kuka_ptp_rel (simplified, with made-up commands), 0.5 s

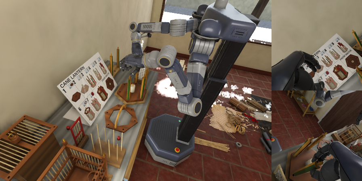R joints -60 94 105 74 -71 -103 -133, 431 74 222, -1 0 -100, -50 86 1, 13, tips 15 31 124, 24 60 125, 6 59 125, -10 42 56, -22 42 51. L joints 92 41 -43 121 72 -87 -16, 411 379 336, 36 -9 -93, -91 19 -37, 32, tips 15 -23 124, 24 -70 125, 6 -70 126, -10 -40 66, -22 -39 60. Torso joints 658. Base. Camera 226 963 735, 17 -74 -65, -95 -29 9

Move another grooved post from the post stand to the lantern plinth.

R: PTP_REL {A1 -0.15, A2 -0.16, A3 -0.05, A4 0.04, A5 0.02, A6 0.11, A7 -0.10}
R: GRIP(0.0)
L: PTP_REL {A1 0.04, A2 -0.01, A3 0.03, A4 -0.03, A5 0.05, A6 -0.02, A7 -0.05}
L: GRIP(32.1)
